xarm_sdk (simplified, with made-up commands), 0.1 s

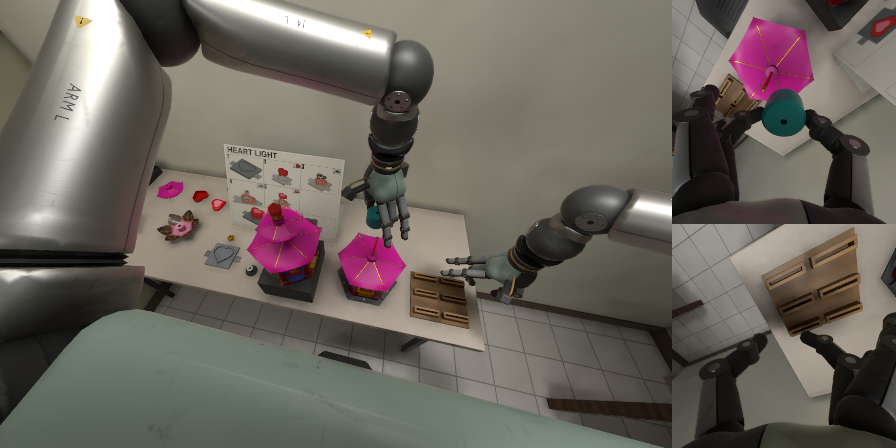R 423 -316 926, -1 0 -100, 32 95 0, 38, tips 0 -29 144, 23 103 129, 0 27 146, -23 100 132. L 480 -7 1075, -1 -4 -100, 78 63 -3, 41, tips 0 30 145, 23 -78 145, 0 -28 146, -23 -78 145. Base. Head 13 53. Camera 127 14 1499, 58 13 -81, 22 -98 0
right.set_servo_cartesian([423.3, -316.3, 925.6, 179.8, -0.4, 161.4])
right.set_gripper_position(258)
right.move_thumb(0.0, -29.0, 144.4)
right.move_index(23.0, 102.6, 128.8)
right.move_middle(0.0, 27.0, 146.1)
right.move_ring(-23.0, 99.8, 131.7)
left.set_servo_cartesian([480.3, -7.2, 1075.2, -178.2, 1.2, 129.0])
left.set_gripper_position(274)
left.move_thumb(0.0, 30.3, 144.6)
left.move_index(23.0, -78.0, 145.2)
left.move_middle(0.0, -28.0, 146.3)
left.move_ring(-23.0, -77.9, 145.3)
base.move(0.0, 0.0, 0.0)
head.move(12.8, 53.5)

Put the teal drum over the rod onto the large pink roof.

right.set_servo_cartesian([423.3, -316.4, 925.5, 179.8, -0.4, 161.4])
right.set_gripper_position(259)
right.move_thumb(0.0, -29.1, 144.4)
right.move_index(23.0, 102.7, 128.7)
right.move_middle(0.0, 27.7, 146.0)
right.move_ring(-23.0, 103.9, 127.7)
left.set_servo_cartesian([474.1, -9.4, 1074.9, -178.1, 0.8, 129.0])
left.set_gripper_position(173)
left.move_thumb(0.0, 14.5, 140.3)
left.move_index(23.0, -77.6, 145.4)
left.move_middle(0.0, -3.0, 138.3)
left.move_ring(-23.0, -77.8, 145.4)
base.move(0.0, -0.2, 0.0)
